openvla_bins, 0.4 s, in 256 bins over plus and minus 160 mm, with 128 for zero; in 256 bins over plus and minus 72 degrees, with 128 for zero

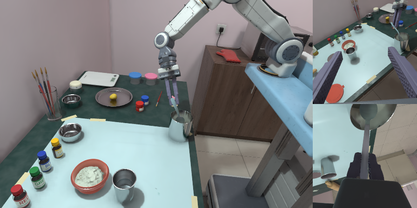R 69 -8 760, 15 98 -10, 95 -17 -25, 12. L 310 27 323, -77 -4 63, 61 -29 73, 80. Camera 593, 9 -83 -55

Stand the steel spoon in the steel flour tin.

128 147 142 128 128 128 0 128 128 128 128 128 128 255
